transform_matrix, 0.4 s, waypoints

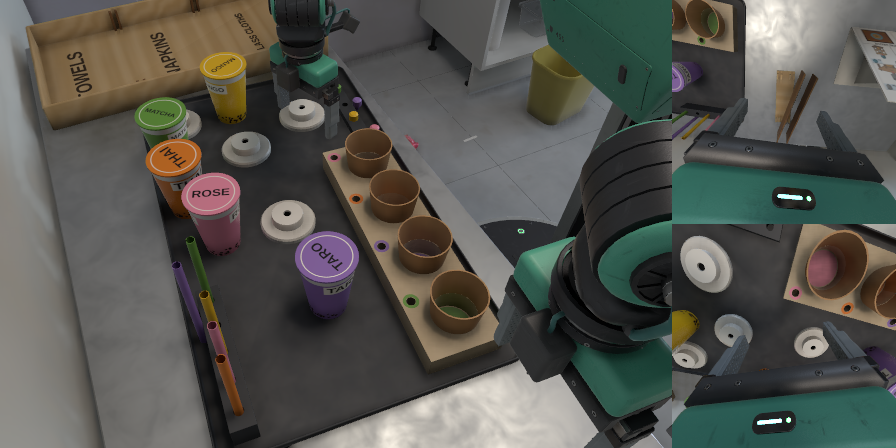R 542 -171 899, -1 0 -100, -43 90 0, 106. L 548 452 1097, 0 -1 -100, 1 100 -1, 99. Camera 764 569 1516, -23 -61 -76, -94 35 -1
right matrix: -0.904 -0.427 -0.007 0.542 -0.427 0.904 -0.004 -0.171 0.008 0.000 -1.000 0.899; gripper: 0.106
left matrix: -1.000 0.009 -0.003 0.548 0.009 1.000 -0.005 0.452 0.003 -0.005 -1.000 1.097; gripper: 0.099

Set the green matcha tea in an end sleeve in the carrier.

right matrix: -0.963 -0.269 0.001 0.670 -0.269 0.963 -0.008 -0.237 0.001 -0.008 -1.000 0.918
left matrix: -1.000 0.008 -0.003 0.548 0.008 1.000 -0.005 0.452 0.003 -0.005 -1.000 1.097
